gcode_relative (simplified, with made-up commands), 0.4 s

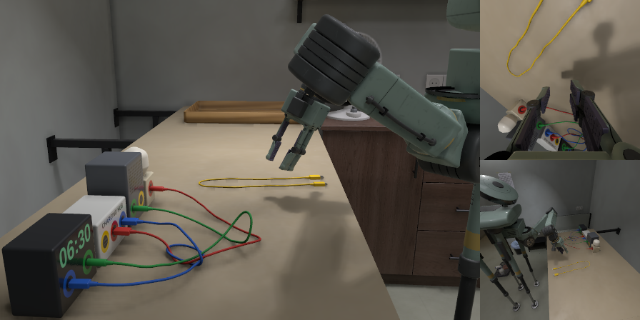R 546 -148 96, 43 8 -90, -76 57 -31, 36. Base. Camera 561 814 354, 8 -96 -26, -100 -8 0

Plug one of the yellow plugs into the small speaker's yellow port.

G91 G1 X-42.6 Y-48.6 Z-6.4 A3.2 B14.1 C-24.8 S36.0
